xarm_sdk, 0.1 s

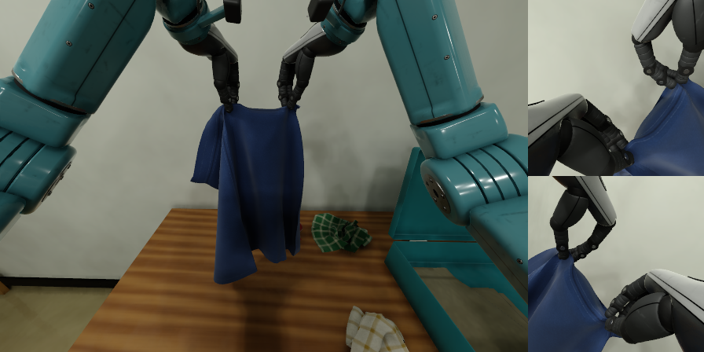R 569 -59 577, 18 10 -98, 87 46 21, 0, tips 16 50 122, 23 62 125, 4 60 124. L 573 71 577, 20 -5 -98, -95 21 -21, 0, tips 18 -35 124, 21 -51 125, 8 -49 126. Base. Head 0 29. Camera 159 0 631, 88 0 -48, 0 -100 0
right.set_servo_cartesian([569.4, -58.5, 576.7, 168.0, 0.0, 117.7])
right.set_gripper_position(0)
right.move_thumb(16.0, 50.4, 122.0)
right.move_index(22.7, 62.2, 124.6)
right.move_middle(4.2, 60.4, 124.3)
left.set_servo_cartesian([573.0, 71.2, 577.0, -168.1, -0.2, -102.6])
left.set_gripper_position(0)
left.move_thumb(17.8, -35.3, 123.7)
left.move_index(20.9, -51.3, 124.9)
left.move_middle(8.0, -49.2, 125.9)
base.move(0.0, 0.0, 0.0)
head.move(0.0, 28.5)

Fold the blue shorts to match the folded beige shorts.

right.set_servo_cartesian([569.3, -56.1, 577.5, 167.8, 0.1, 117.7])
right.move_thumb(18.3, 72.1, 110.3)
right.move_index(20.7, 46.2, 118.6)
right.move_middle(4.1, 53.5, 121.7)
left.set_servo_cartesian([572.5, 68.7, 567.5, -168.1, -0.2, -103.1])
left.move_thumb(18.5, -63.3, 111.6)
left.move_index(18.9, -33.7, 116.5)
left.move_middle(4.7, -38.3, 119.4)
base.move(0.1, -0.1, 0.0)
